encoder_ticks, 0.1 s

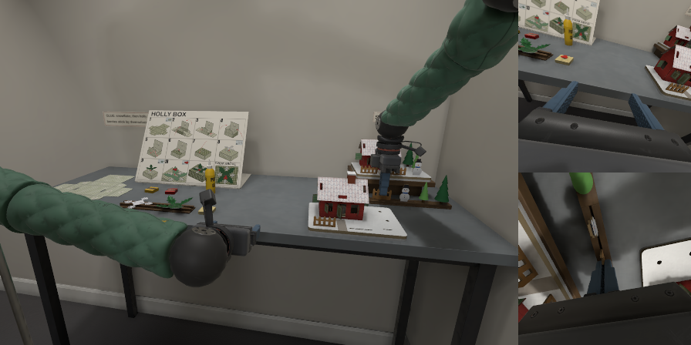R joints 64 52 -92 59 88 -61 97, 841 -634 42, 0 0 -100, -100 -1 0, 3. L joints 30 4 -97 91 -46 -93 98, 519 -248 37, 97 1 -26, 1 -100 0, 92. Torso joints 930. Base. Camera -32 -415 334, 94 19 -28, 20 -98 0
2772,2644,996,2719,3045,1350,3150,3,2384,2097,939,3081,1524,985,3165,92,930,0,0,2048

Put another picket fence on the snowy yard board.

2793,2681,1003,2785,3025,1329,3183,0,2384,2097,939,3081,1523,985,3165,92,930,0,0,2048
